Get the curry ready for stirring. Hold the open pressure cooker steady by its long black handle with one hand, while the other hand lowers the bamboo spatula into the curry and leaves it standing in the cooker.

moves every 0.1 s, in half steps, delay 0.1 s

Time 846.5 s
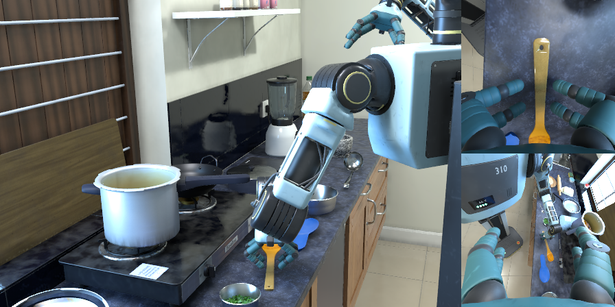C515 R593529584457567439410473534112t519434631i519566631m481566631r481434631e672544609 L524670560500600500401500511036t519526611i519474610m481474610r481526610e523602484

hold
hold
hold
hold
hold
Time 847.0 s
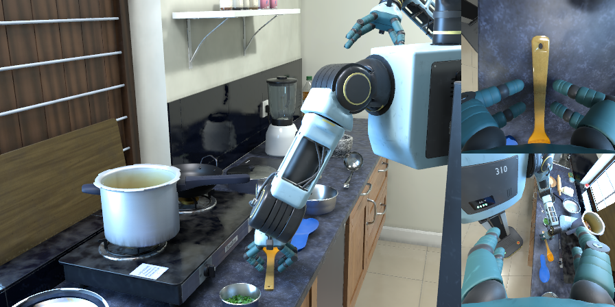C515 R593529584457567439410473534112t519434631i519566631m481566631r481434631e672544609 L523672560500600500401500511036t519526611i519474610m481474610r481526610e522601485

hold
L500500498
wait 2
L500512498
L498526498
L498536498
L498538498
L500528498
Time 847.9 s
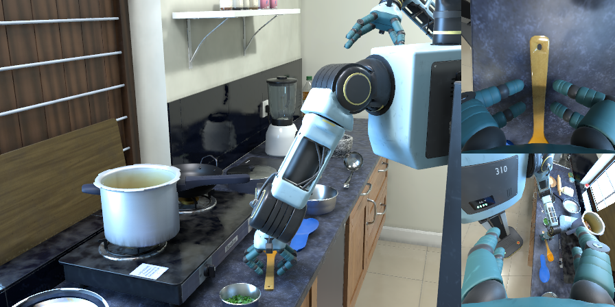C515 R593529584457567439410473534112t519434631i519566631m481566631r481434631e672544609 L523675560500600500401500511036t519526611i519474610m481474610r481526610e522602486

hold
hold
hold
hold
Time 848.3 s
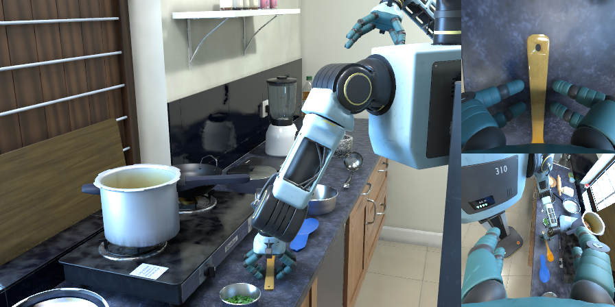C515 R593529584457567440410473534112t519434631i519566631m481566631r481434631e672544609 L523678560499600500401499511035t519526610i519474610m481475610r481526610e523602486

L502504498t500496499i500504499m500504499r500496499
L502502498
Lt500496499i500504499m500505499r500496499
Lt500495500i500505500m500505500r500495500
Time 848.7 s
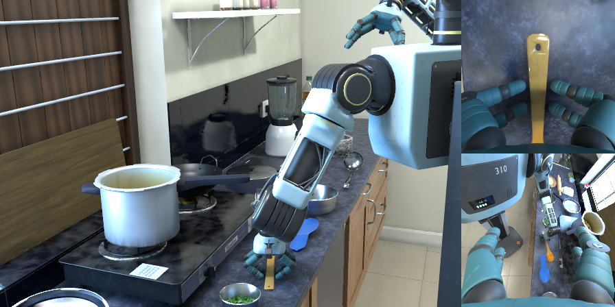C515 R593529584457567439410473534112t519434631i519566631m481566631r481434631e672544609 L523678560500600500401500511029t519523609i519477609m481477609r481523609e523602486

Lt500495500i500505500m500505500r500495500
Lt500495500i500505500m500505500r500495500
Lt500499500i500505500m500500501r500498500
Lt500499499i500501499m500502499r500498499
Lt500498498i500503497m500504497r500496497
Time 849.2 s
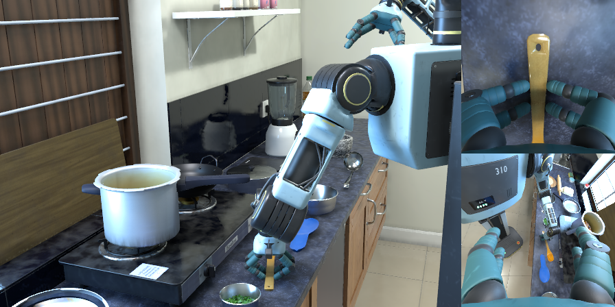C515 R593529584457567439410473534112t519434631i519566631m481566631r481434631e672544609 L523678560500600500401500511019t519518608i519482608m481482608r481518608e523602486

hold
Li500503498
Lm500502499r500497499
Li500501500r500498500
Lt500498500i500502500m500502500r500498500
Lr500498500
hold
Li500502500m500502500
Lt500499500r500498500
L502502498
L502496498
L500490498
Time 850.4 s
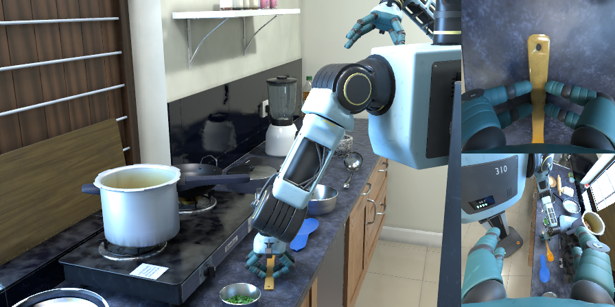C515 R593529584457567439410473534112t519434631i519566631m481566631r481434631e672544609 L523678560500600500401500511014t519516608i519485607m481485607r481516608e523602486

L500482498m500502499r500497499
L500476498
L502472498
L502470498
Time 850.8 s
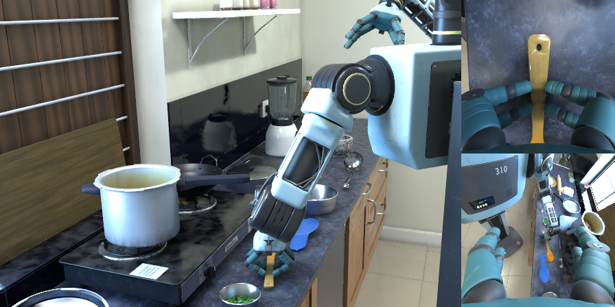C515 R593529584457567439410473534112t519434631i519566631m481566631r481434631e672544609 L523676560500600500401500511014t519516608i519485608m481485608r481516608e522602486

L502466498
L500466500
L500474500
hold
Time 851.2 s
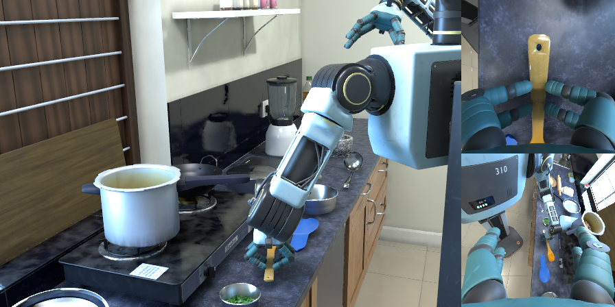C515 R593529584457567439410473534112t519434631i519566631m481566631r481434631e672544609 L523671560500600500401500511014t519516608i519485608m481485608r481516608e521601485

hold
L502496498
hold
hold
Rt500506500i500494500m500494500r500506500 L489478483500508500500
